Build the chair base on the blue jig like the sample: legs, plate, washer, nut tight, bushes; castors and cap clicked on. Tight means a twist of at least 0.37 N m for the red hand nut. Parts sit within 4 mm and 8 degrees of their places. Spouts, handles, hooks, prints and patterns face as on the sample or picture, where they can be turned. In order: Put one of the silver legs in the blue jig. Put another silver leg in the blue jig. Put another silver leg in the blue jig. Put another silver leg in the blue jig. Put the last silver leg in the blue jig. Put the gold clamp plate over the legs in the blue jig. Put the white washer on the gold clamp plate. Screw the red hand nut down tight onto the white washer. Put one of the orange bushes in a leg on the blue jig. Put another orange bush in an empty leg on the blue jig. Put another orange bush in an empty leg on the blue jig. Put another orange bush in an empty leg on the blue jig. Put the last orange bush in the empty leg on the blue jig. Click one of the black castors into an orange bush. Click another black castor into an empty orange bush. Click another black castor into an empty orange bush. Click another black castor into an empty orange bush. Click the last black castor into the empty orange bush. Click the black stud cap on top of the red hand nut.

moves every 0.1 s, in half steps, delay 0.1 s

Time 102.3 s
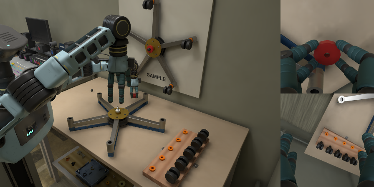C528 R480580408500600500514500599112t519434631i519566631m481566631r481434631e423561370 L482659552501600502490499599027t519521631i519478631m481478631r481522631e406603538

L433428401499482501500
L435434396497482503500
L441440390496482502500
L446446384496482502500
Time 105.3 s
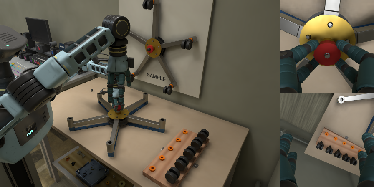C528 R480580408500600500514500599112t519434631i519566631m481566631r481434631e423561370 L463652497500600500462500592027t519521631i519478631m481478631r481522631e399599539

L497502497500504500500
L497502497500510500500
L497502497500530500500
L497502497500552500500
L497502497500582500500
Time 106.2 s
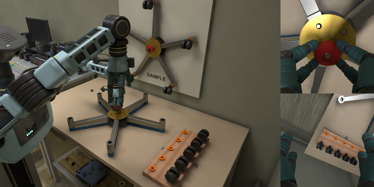C528 R480580408500600500514500599112t519434631i519566631m481566631r481434631e423561370 L463652497500600500531500595027t519521631i519479631m481478631r481522631e399599539

L497502497500634500500
L497500497500632500500
L497500497500634500500
L497500497500634500500
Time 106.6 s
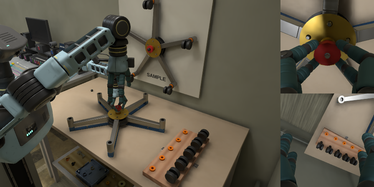C528 R480580408500600500514500599112t519434631i519566631m481566631r481434631e423561370 L463652497500600500589500546027t519521631i519478631m481479631r481522631e399599539

L497500497501634499500
L497500497501632499500
L497500497500632500500
L497500497500632500500
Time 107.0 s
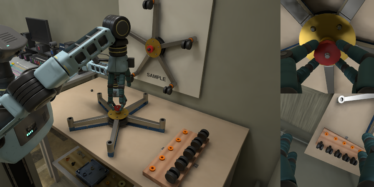C528 R480580408500600500514500599112t519434631i519566631m481566631r481434631e423561370 L463652497500600500595500470027t519521631i519478631m481479631r481522631e399599539

L497500497500634500500
L497500497500634500500
L497500497500634500500
L497500497500634500500
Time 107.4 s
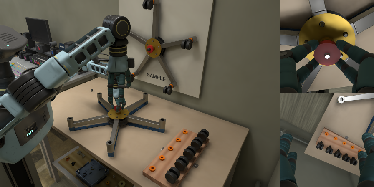C528 R480580408500600500514500599112t519434631i519566631m481566631r481434631e423561370 L463652497500600500547500412027t519521631i519478631m481478631r481522631e399599539

L497500497500634500500
L497500497500632500500
L497498497500632500500
L497498497500632500500t499494498i501512496m501512496r501487495
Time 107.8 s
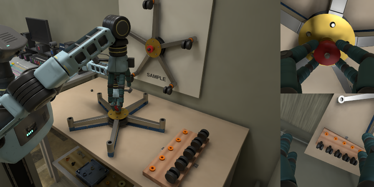C528 R480580408500600500514500599112t519434631i519566631m481566631r481434631e423561370 L463652497500600500471500404027t519521630i519478631m481478631r481522631e399599539

L497498497500634500500i501512496m501512496r501487495
L497498497500632500500i501512496m501512496r501488496
L499498499500632500500
L499498499500632500500
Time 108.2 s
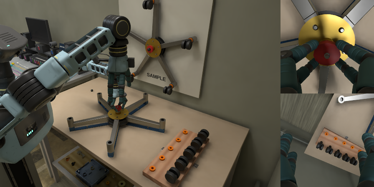C528 R480580408500600500514500599112t519434631i519566631m481566631r481434631e423561370 L463652497500600500412500453027t519521630i519478631m481478631r481521631e399598539

L499498499500628500500e504508501
Re502502504 L497498497500610500500
L497498497500588500500
L497498497500558500500
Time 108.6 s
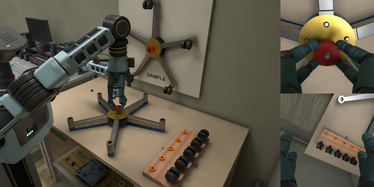C528 R480580408500600500514500599112t519434631i519566631m481566631r481434631e423561371 L463652497500600500402500522027t519522630i519478631m481478630r481522631e399599539

L497498497500532500500
L497498497500514500500
hold
hold
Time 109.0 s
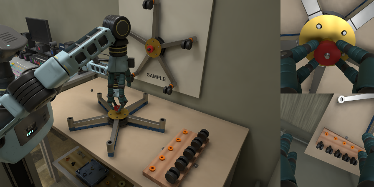C528 R480580408500600500514500599112t519434631i519566631m481566631r481434631e423561370 L463652497500600500409500541027t518522630i519478631m481478630r481522631e399599539

hold
L497498497500496500500t500495499i501509497m501509497r501491497
L497498497500490500500t500498500i500503499m500503499r500497499
L497498497500472500500t500501500i500499500m500499500r500501500
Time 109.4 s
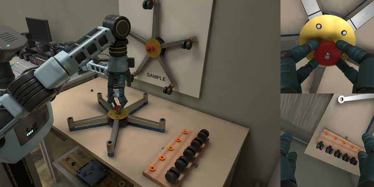C528 R480580408500600500514500599112t519434631i519566631m481566631r481434631e423561370 L463652497500600500408500539028t519522631i519478631m481478630r481522631e399599539

L497498497500448500500t500503500i500497500m500497500r500503500
L499498499500416500500t500505500i500495500m500495500r500505500
L499498499500390500500t500506500i500493500m500494500r500507500
L499498499500374500500i500494500r500506500
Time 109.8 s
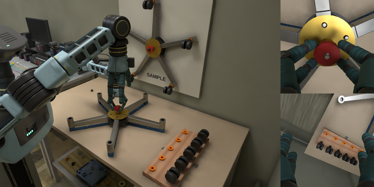C528 R480580408500600500514500599112t519434631i519566631m481566631r481434631e423561370 L463652497500600500400500498038t519527631i519473631m481473631r481527631e399598539

L499498499500368500500i500497500r500503500
L499498499500366500500
L499498499500366500500
L497498497500366500500
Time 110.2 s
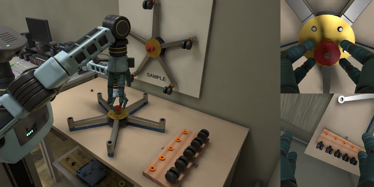C528 R480580408500600500514500599112t519434631i519566631m481566631r481434631e423561370 L463652497500600500430500428043t519529631i519470631m481470631r481530631e399598539

L497498497501366499500
L497498497501366499500
L499498499500366500500
L497500500500366500500
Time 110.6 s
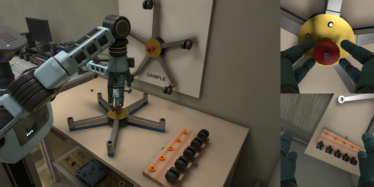C528 R480580408500600500514500599112t519434631i519566631m481566631r481434631e423561370 L463652497500600500502500400043t519529631i519470631m481470631r481530631e399598539

L497500500500366500500
L497498497500366500500
L497498497500366500500
L497498497500364500500
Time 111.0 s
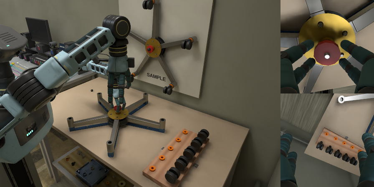C528 R480580408500600500514500599112t519434631i519566631m481566631r481434631e423561370 L463652497500600500573500432043t519529631i519470631m481470631r481530631e399598539

L499498499500366500500
L499498499500366500500
L499498499500366500500
L499498499500366500500
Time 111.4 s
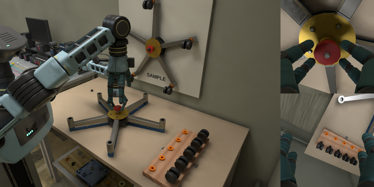C528 R480580408500600500514500599112t519434631i519566631m481566631r481434631e423561370 L463652497500600500600500504043t519529631i519470631m481470631r481530631e399598539

L499498499500366500500
L499498499500366500500
L497500497500366500500
L497500497500366500500
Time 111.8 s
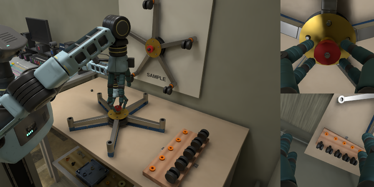C528 R480580408500600500514500599112t519434631i519566631m481566631r481434631e423561370 L463652497500600500567500574043t519529631i519470631m481470631r481530631e399598539

L497498497500368500500t500496500i500504500m500504500r500496500
L497498500500386500500
L497498500500410500500t500496500i500504500m500504500r500496500
L499498499500442500500t500496500i500504500m500504500r500496500
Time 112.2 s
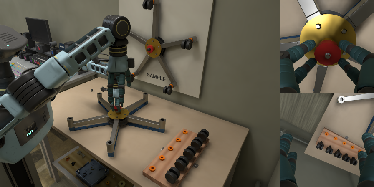C528 R480580408500600500514500599112t519434631i519566631m481566631r481434631e423561370 L463652497500600500504500600036t519526631i519474631m481474631r481527631e399597539

L499498499500468500500t500496500i500504500m500504500r500496500
L499498499500490500500t500499500i500504500m500504500r500496500
L497498497500506500500t500501500i500504500m500499500r500496500
L497498497500528500500t500499500i500501500m500501500r500499500
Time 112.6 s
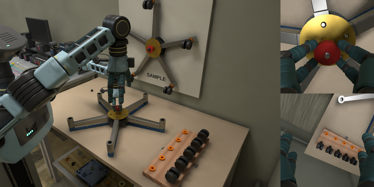C528 R480580408500600500514500599112t519434631i519566631m481566631r481434631e423561370 L463652497500600500492500600032t519525631i519477631m481475631r481524631e399598539

L497500497500552500500t500494499i500506499m500506499r500494499e504508501
L499500499500584500500t500492499i500508498m500510498r500491498
L499498499500610500500
L499498499500626500500t500495498i500509497r500490497
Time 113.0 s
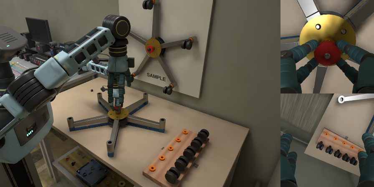C528 R480580408500600500514500599112t519434631i519566631m481566631r481434631e423561371 L463652497500600500533500594028t519522631i519478631m481477631r481523631e399598539

L498498496500632500500t500494498i500510497m500510497r500489497
L498498496500634500500t500493498i500512496m500511497r500488496
L497498497500634500500m500512496r500487496
L497498497500634500500
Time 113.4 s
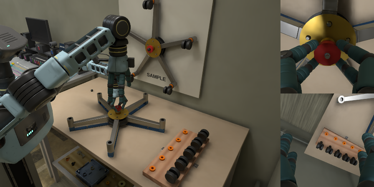C528 R480580408500600500514500599112t519434631i519566631m481566631r481434631e423561371 L463652497500600500590500544028t519522631i519478631m481478631r481523631e399598539

L497498497501634499500
L497498497501636499500m500511497
L497498497500636500500
L497498497500636500500
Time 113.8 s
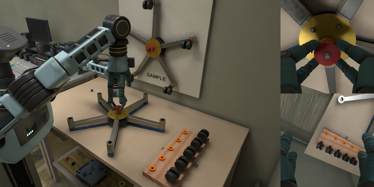C528 R480580408500600500514500599112t519434631i519566631m481566631r481434631e423561371 L463652497500600501594500466028t519522631i519478631m481478631r481523631e399598539

L497498497500634500500
L497498497500634500500
L497498497500634500500
L497498497500634500500
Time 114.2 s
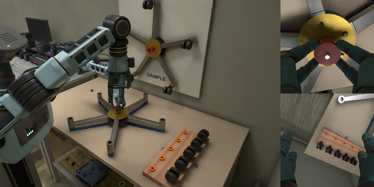C528 R480580408500600500514500599112t519434631i519566631m481566631r481434631e423561371 L463652497500600500551500414028t519522631i519478631m481478631r481522631e399598539

L497498497500634500500
L497498497500634500500
L497498497500634500500
L497498497500636500500
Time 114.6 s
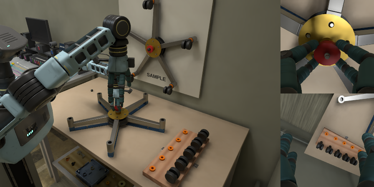C528 R480580408500600500514500599112t519434631i519566631m481566631r481434631e423561371 L463652497500600500465500406027t519522631i519478631m481477631r481522631e399598539

L497498497500636500500
L497498497500634500500
L497498497500634500500
L497498497500634500500e504508501
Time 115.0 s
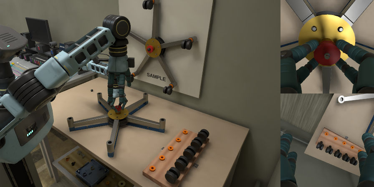C528 R480580408500600500514500599112t519434631i519566631m481566631r481434631e423561371 L463652497500600500408500460027t519522631i519478631m481477631r481522631e399598539

Re499498501 L499498499500632500500
L499498499500614500500
L499498499500590500500
L499498499500558500500
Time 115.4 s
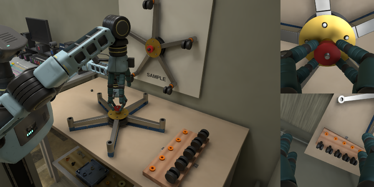C528 R480580408500600500514500599112t519434631i519566631m481566631r481434631e423561371 L463652497500600500404500528027t519522631i519478631m481477631r481522631e399598539

L499498499500532500500t499495498i501510497m501509497r501489496
Lt499496499i501508498m501507498r501491497
Li501508498m501507498r501491497
Li501508498m501508498r501490497
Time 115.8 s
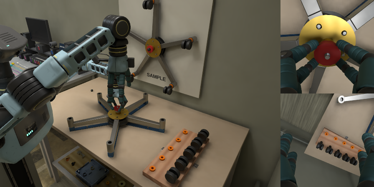C528 R480580408500600500514500599112t519434631i519566631m481566631r481434631e423561371 L463652497500600500409500541028t519522631i519478631m481477631r481523630e399598539

Lt500494498i501510497m501509497r501489496
Lt500493498i501511497m501511497r501488496
Li501512496m501511497r501487496
Lt500497499i500506498m500506498r500493498
L497498497500496500500t500501500i500499500m500499500r500501500
L497498497500482500500t500502500i500498500m500498500r500502500
L497498497500462500500t500504500i500496500m500496500r500504500
L499498499500434500500t500505500i500494500m500495500r500505500
L499498499500406500500t500505500i500494500m500495500r500505500
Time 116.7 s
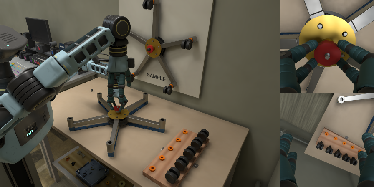C528 R480580408500600500514500599112t519434631i519566631m481566631r481434631e423561371 L463652497500600500404500528034t519526631i519475631m481474631r481526631e399598539

L499498499500386500500m500497500r500503500
L496498499500374500500
L496498499500370500500
L499498499500370500500
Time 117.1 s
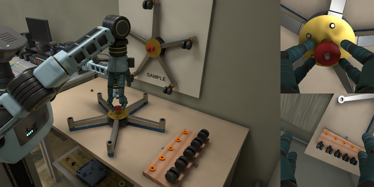C528 R480580408500600500514500599112t519434631i519566631m481566631r481434631e423561371 L463652497500600500407500463043t519530631i519470631m481471631r481529631e399598539

L499498499500370500500
L499500499500370500500
L497500497501370499500
L497498497503370500500e504508501
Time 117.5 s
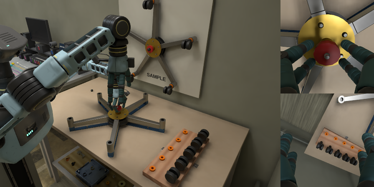C528 R480580408500600500514500599112t519434631i519566631m481566631r481434631e423561371 L463652497500600499451500413043t519530631i519470631m481471631r481529631e399598539

L497498497500370500500
L499498499500370500500
L499498499500370500500
L499498499500370500500
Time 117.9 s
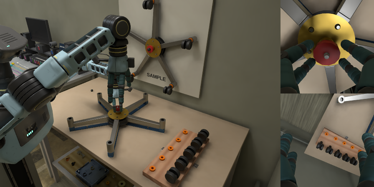C528 R480580408500600500514500599112t519434631i519566631m481566631r481434631e423561371 L463652497500600500534500406043t519530631i519470631m481471631r481529631e399598539

L499498499500370500500
L499498499500370500500
L496498499500370500500
L497498497501370499500
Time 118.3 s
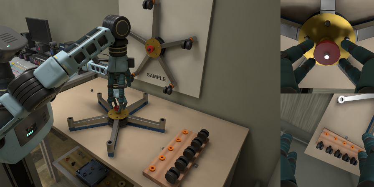C528 R480580408500600500514500599112t519434631i519566631m481566631r481434631e423561371 L463652497500600500590500457043t519530631i519470631m481471631r481529631e399598539

L497498497501370499500
L499498499500370500500
L499500499500370500500
L499500499500370500500
